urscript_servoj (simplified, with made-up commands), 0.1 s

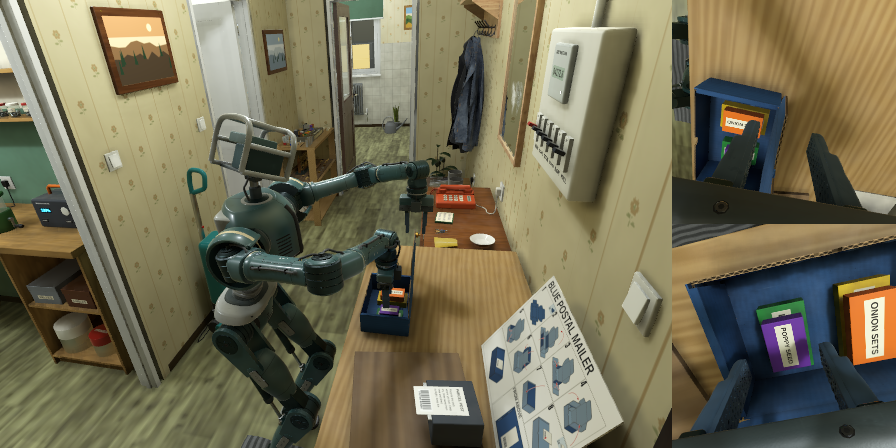R joints 102 23 -105 97 99 -78 71, 452 -56 97, 2 1 -100, -1 100 1, 62. L joints 98 31 -77 78 98 -104 -42, 527 156 234, 0 -10 -99, 100 -1 0, 44. Torso joints 377. Base. Camera 565 -1049 856, -23 87 -44, 97 22 -7
right: servoj([1.7791, 0.4051, -1.8243, 1.6976, 1.7307, -1.3620, 1.2419])
right: rq_move(111)
left: servoj([1.7179, 0.5450, -1.3509, 1.3538, 1.7052, -1.8136, -0.7308])
left: rq_move(153)
set_torso([0.377])
set_base([0.000, 0.000, 0.0000])

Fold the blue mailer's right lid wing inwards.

right: servoj([1.8073, 0.5195, -1.7955, 1.8272, 1.6843, -1.3170, 1.1753])
